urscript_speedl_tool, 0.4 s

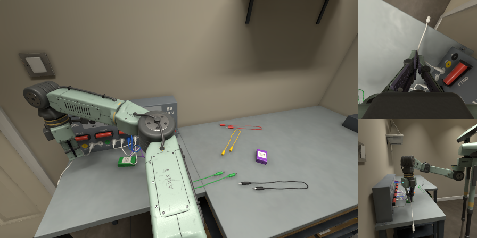R -401 419 418, 0 100 0, -64 0 76, 2. Base. Camera 519, 0 53 85, 100 0 0

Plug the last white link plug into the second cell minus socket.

speedl(in_tool([-0.117, -0.050, -0.011, 0.00, -0.01, -0.34]), a=5)
rq_move(254)
set_base([0.000, 0.000, 0.000])
